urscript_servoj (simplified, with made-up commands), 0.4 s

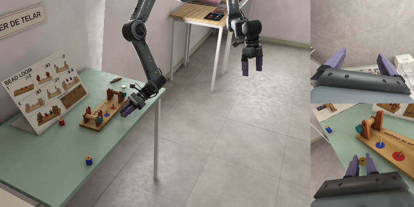R joints 31 48 -100 68 -65 -69 49, 206 -585 48, -2 -86 -51, -100 4 -2, 23. L joints 30 -9 -41 81 27 -96 16, 555 -41 301, 28 -2 -96, -2 100 -3, 94. Torso joints 775. Base. Camera 1299 -1145 952, -67 47 -57, 57 82 1
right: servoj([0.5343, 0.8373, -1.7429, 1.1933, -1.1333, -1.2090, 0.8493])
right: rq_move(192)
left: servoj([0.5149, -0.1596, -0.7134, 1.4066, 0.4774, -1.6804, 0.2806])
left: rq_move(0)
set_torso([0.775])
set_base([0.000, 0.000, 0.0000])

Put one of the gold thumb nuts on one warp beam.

right: servoj([0.6601, 1.1272, -1.7752, 1.4601, -0.8270, -0.9361, 0.7209])
right: rq_move(255)
